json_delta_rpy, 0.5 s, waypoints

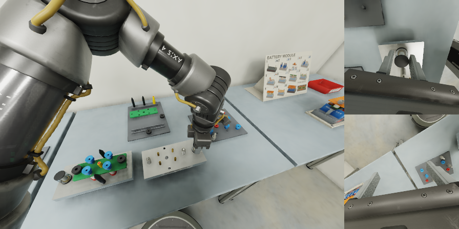R 340 -457 1212, 0 0 -100, 0 100 0, 110. L 387 -93 940, 0 0 -100, -100 2 0, 36. Base. Head 1 43. Camera 133 1 1352, 73 2 -68, 2 -100 0

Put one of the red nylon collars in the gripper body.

{"right": {"position": {"x": -28.7, "y": -21.9, "z": -17.4}, "rotation": {"roll": 6.5, "pitch": -3.1, "yaw": -3.4}}, "left": {"position": {"x": 4.8, "y": 10.3, "z": 41.6}, "rotation": {"roll": 0.0, "pitch": 0.2, "yaw": 0.3}}, "head": {"pan": -0.2, "tilt": 0.0}}
